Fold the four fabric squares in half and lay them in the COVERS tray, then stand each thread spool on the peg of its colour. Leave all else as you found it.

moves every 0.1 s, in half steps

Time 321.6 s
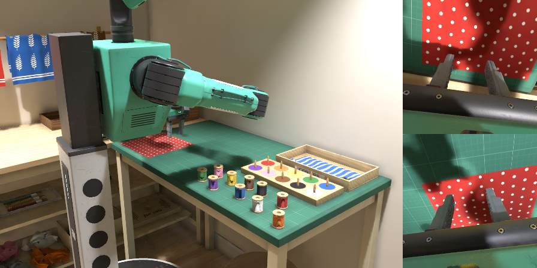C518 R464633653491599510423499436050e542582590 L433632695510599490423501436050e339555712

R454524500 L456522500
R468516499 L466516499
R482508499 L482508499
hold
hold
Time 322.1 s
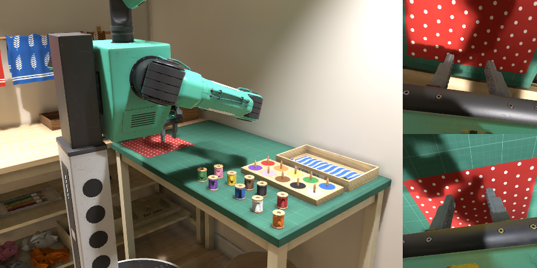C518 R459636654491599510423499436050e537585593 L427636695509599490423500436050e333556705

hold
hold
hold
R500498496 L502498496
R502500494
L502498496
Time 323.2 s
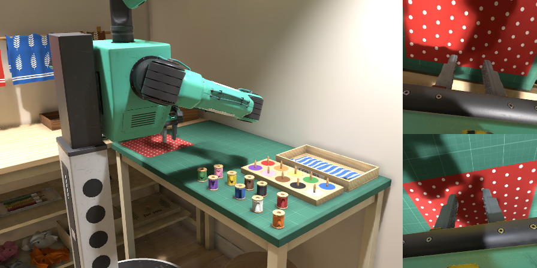C518 R459638653491599510423499436040e537586592 L427638695509599490423500436040e334556706

R500528498 L494526498e507486511
R498530498 L494530496e511486513
R498528498 L494530496e513486515
R500524498 L496524498e513490513
R500516498 L496516498e507490511
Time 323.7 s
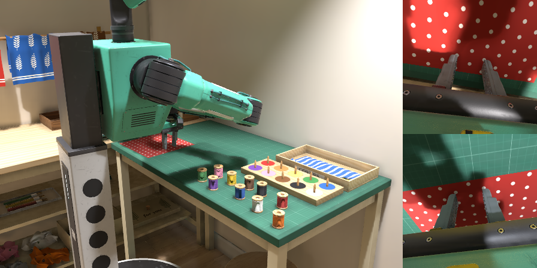C518 R459646653491599510423499436040e537589591 L426645695509599490423500436040e337553709

R498508496 L498506498e507494507
R498502496
hold
hold
L498500498498498500500
R500500498
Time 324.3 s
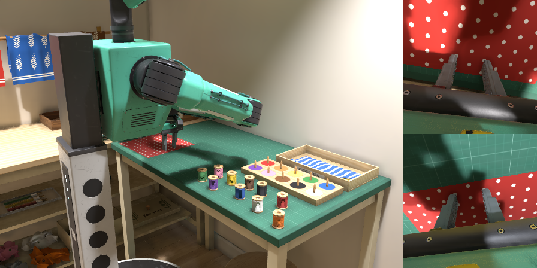C518 R459647653490599510423499436040e536590591 L426646695509599489424500435040e337552710

R500504498 L498502498500500500500
R500504498 L500504498
R498504498 L500504498
R498504498 L500502498
R500506498 L498502498
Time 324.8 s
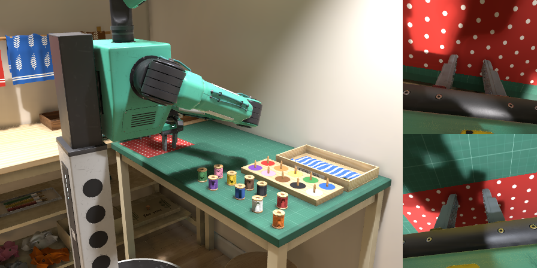C518 R459648653490599510423499436039e536590591 L426647695509599489423500436040e338552711

L498504498
hold
R500504498
R500504498500500500496 L498504498500500500496
hold
hold
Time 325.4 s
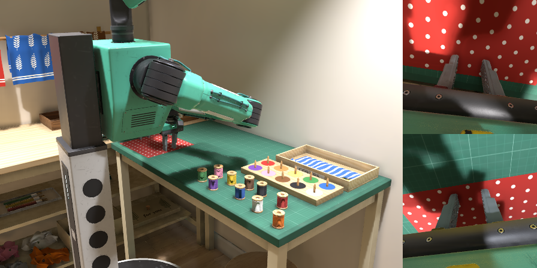C518 R459648653490599510423498436036e536590591 L426647695509599489423500436037e338552711

hold
R500504498500500498496 L500502498500500500495
hold
R500504500500500500496 L500502498500500500497
hold
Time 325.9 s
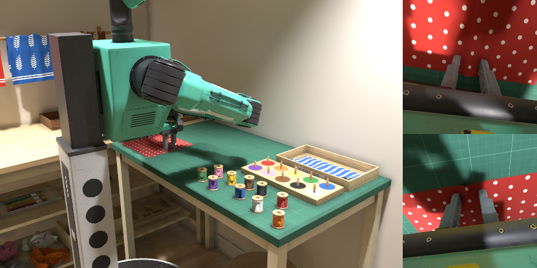C518 R459648653490599509423498436029e536590591 L426647695509599489423500436030e338552711

R502504500502500500496 L498502498500500500495
L498504498
R500504498500500498496 L498504498500500500497
L498502498
R502506498500500500496 L500502498500500500495
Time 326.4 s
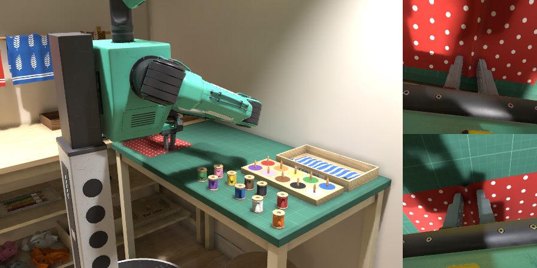C518 R459648653490599509423499436019e536590591 L426647695509599489423500436019e338552711

hold
R502504498502500500495 L498504498500500500496
hold
R500504498500500498497 L498502498500500500496
hold
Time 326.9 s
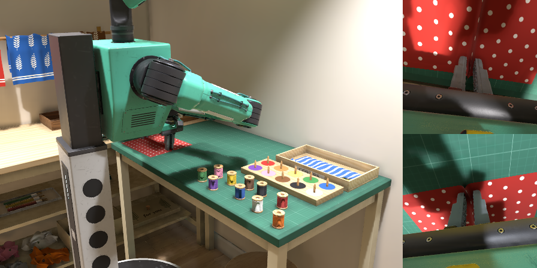C518 R459648653490599510423499436012e536590591 L426647695509599489423500436012e338552711

R502506500500500500495 L500504498500500500496
hold
R502504498500500500495 L500502498500498500495
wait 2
L500504498
hold
